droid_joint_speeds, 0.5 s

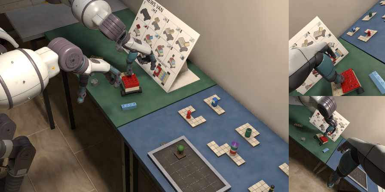R joints 105 140 -57 138 112 -53 4, 342 -531 246, 0 0 -100, 100 0 0, 119, tips 21 -14 152, 30 130 154, 6 130 155. L joints 128 -10 -89 86 56 -80 75, 653 -409 111, 1 1 -100, -92 40 0, 53, tips 23 -10 154, 21 -113 155, 9 -54 92. Torso joints 284. Camera -181 -1359 1103, 50 55 -67, 75 -66 2

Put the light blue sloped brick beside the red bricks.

[-0.01, 0.00, 0.00, 0.01, -0.01, 0.01, 0.01, 0.00, 0.000, 0.000, 0.000, 0.000, 0.000, 0.000, 0.000, 0.000, 0.000, 0.00, -0.25, -0.03, 0.10, -0.03, -0.15, 0.30, 0.49, -0.001, 0.005, -0.001, 0.000, 0.000, 0.000, 0.000, 0.000, 0.000, 0.004]
